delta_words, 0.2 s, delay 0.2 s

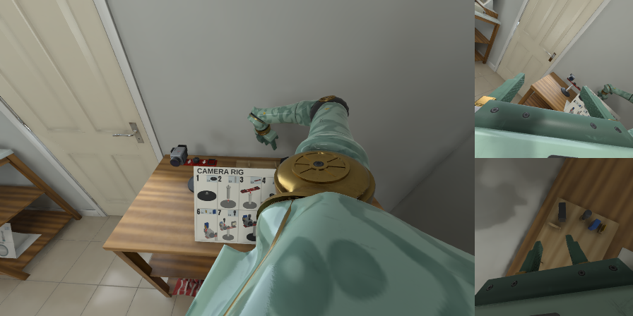R 173 457 687, 41 87 28, 58 -1 -81, 46. L -415 304 -154, -27 7 96, 86 -43 27, 110. Base. Head -63 38. Camera 648, 0 62 79, 100 0 0

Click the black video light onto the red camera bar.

R right 73 down 56 away 15 tipaway 2 cw 8 tipright 1 L right 0 B500500500 E501500
